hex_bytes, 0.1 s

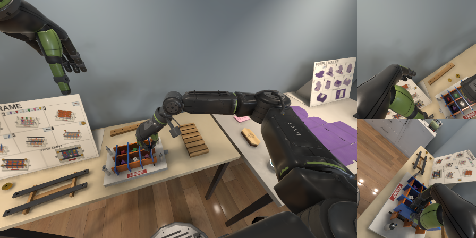R -118 435 303, -3 100 3, -96 -2 -27, 1, tips 15 39 124, 24 54 125, 6 54 125, -10 42 56, -22 41 51. L -244 125 281, 0 100 0, 29 0 -96, 96, tips 15 12 123, 21 -106 124, 4 -106 125, -13 -107 122, -28 -104 102. Base. Camera 549, 0 68 74, 100 0 0

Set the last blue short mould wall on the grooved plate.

8067FA839800800800FFF800800800800800800800800800800800800800800800800800800800800800000800800800800800800800800800800800800800800800800800800
